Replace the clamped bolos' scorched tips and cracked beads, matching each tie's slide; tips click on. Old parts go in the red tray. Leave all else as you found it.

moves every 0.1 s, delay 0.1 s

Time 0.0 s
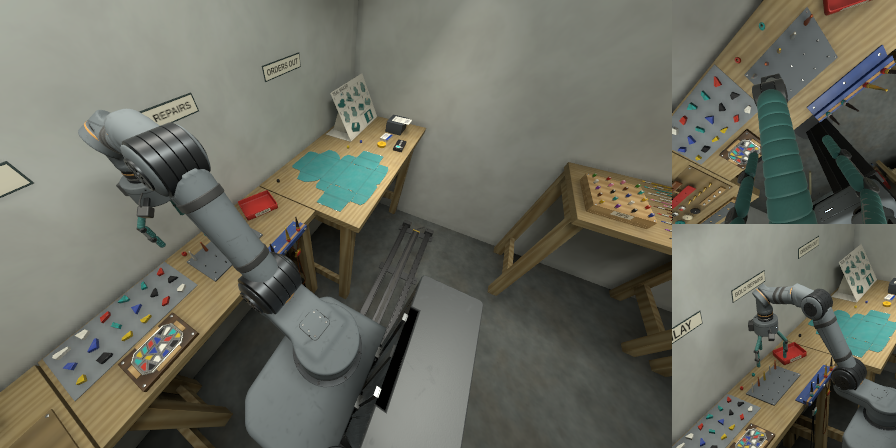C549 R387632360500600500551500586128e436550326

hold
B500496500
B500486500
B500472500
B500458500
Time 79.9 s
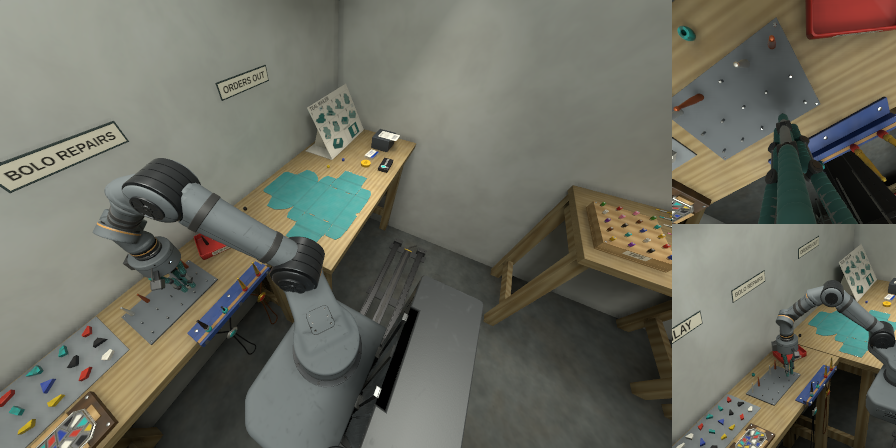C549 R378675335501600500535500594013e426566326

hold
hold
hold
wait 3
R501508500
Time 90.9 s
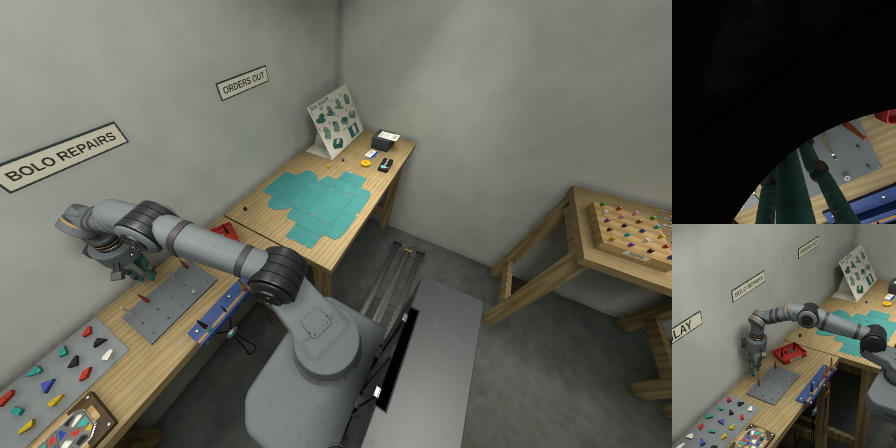C549 R335678348484599506535499594028e402592328

R498517501
R497514501
R498508500
R500503500
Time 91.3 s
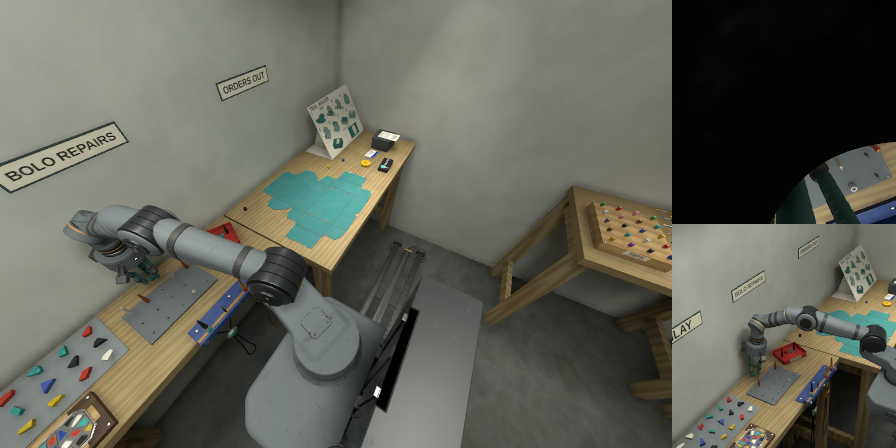C549 R334684348485599506535499594028e401596328

hold
R501500501500500500484
R500500500
hold
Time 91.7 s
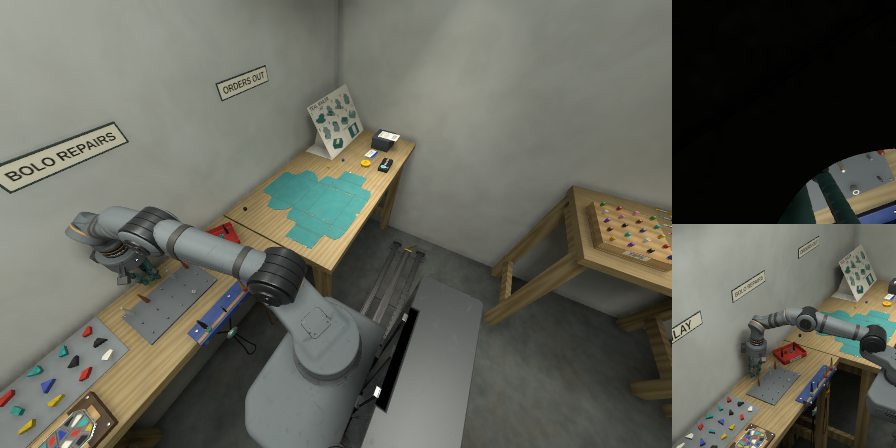C549 R334685348485599506535499594027e401597328

hold
hold
hold
hold
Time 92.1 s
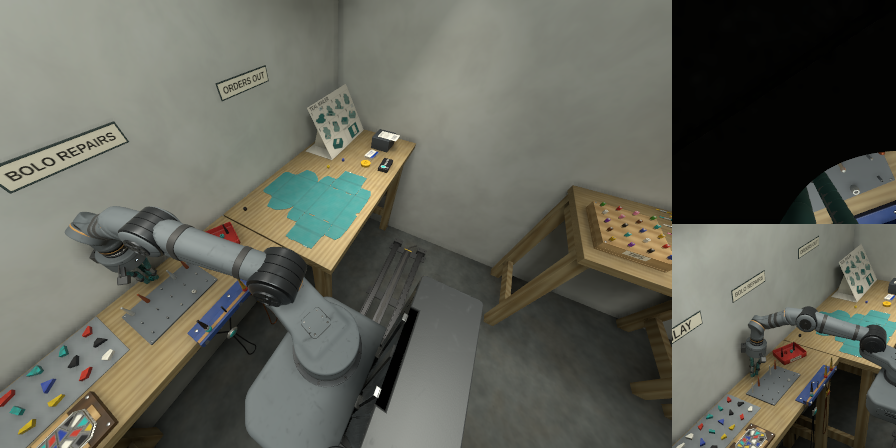C549 R334685348485599506535499594016e401597328

hold
R503491499
R508481497
R522476491
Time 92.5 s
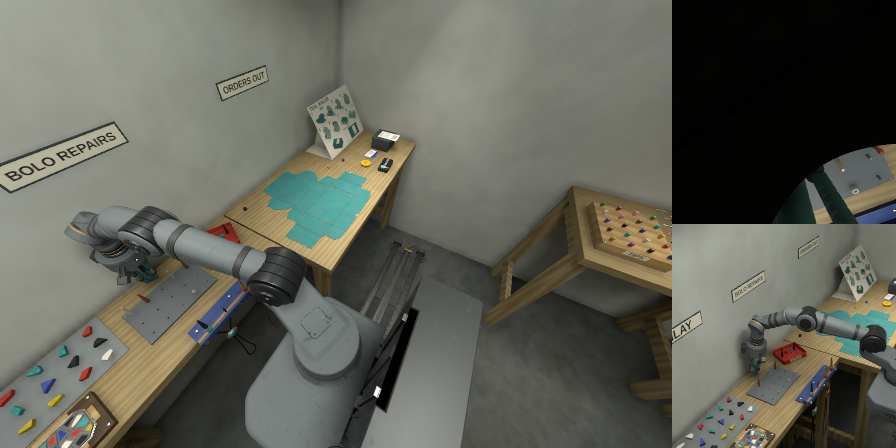C549 R335684348484599507535499594016e402595328

R535476486
R543480483
R546485482
R547488481e538471495
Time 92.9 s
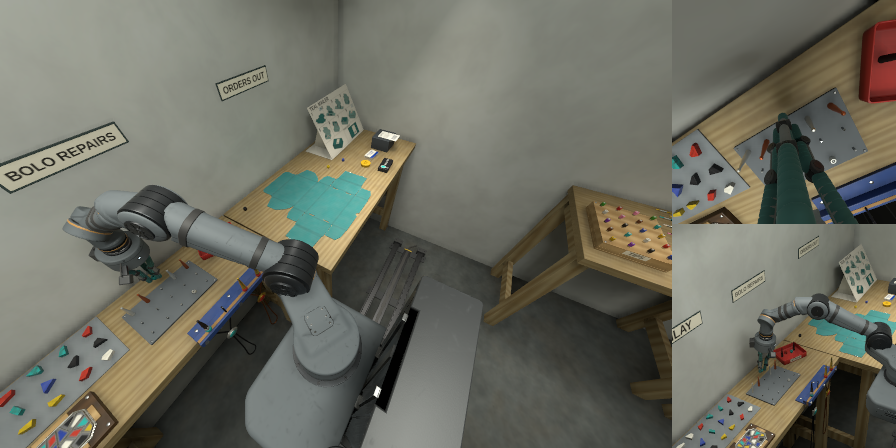C549 R347674342483598507535499594016e414579327

R548488481e539475495
R548488481
R547488481
R547488481
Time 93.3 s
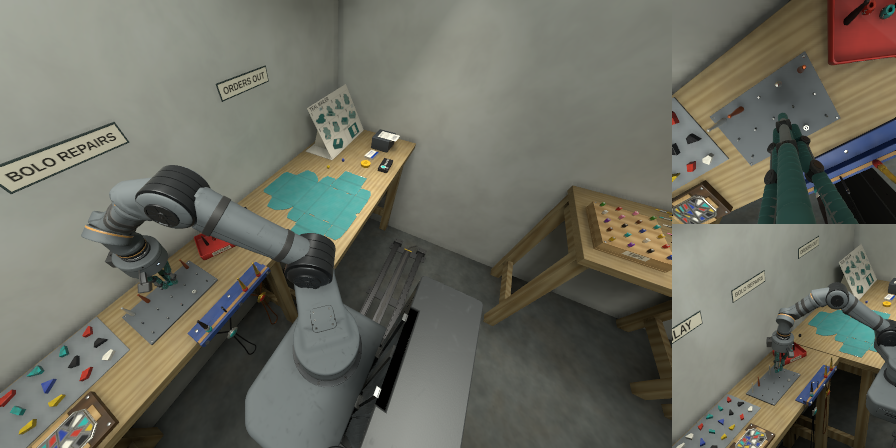C549 R368668334483598507535499594016e432567324

R547488481
R547488481
R547488481
R546488482
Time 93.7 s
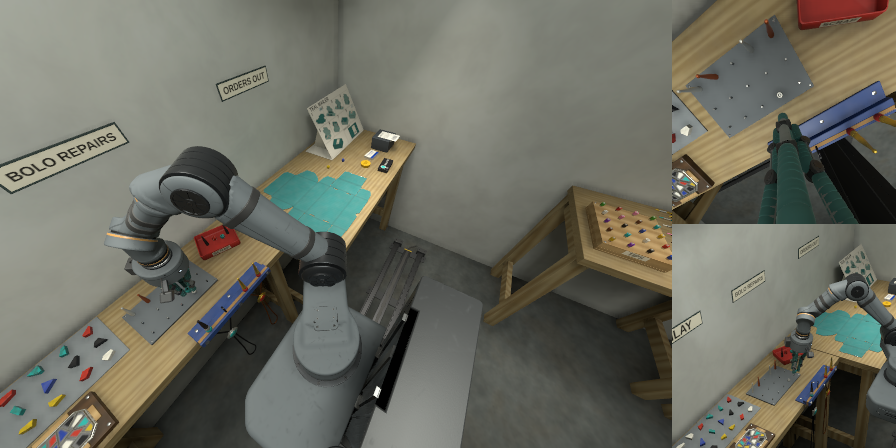C549 R389663326483598507535499594016e450556321

R545489482
R539494484
R531501487
R517509493499499498500
